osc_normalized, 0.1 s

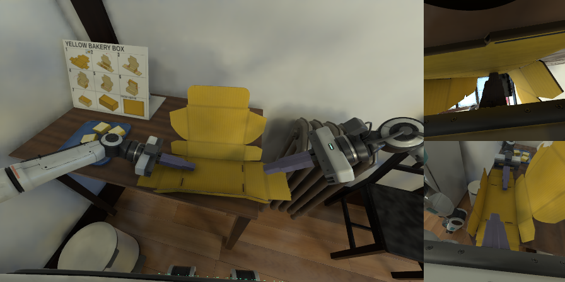R 385 -144 888, 4 79 -61, 100 -6 -1, 0. L 437 90 798, -3 -93 -36, 100 -4 1, 0. Base. Head 3 49. Camera 146 3 1268, 66 3 -75, 5 -100 0

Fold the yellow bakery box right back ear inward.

[0.099, -0.074, -0.031, 0.077, -0.006, 0.004, 1.00, 0.000, 0.000, 0.000, 0.000, 0.000, 0.000, 1.00, 0.000, 0.000, 0.000, 0.000, 0.000]
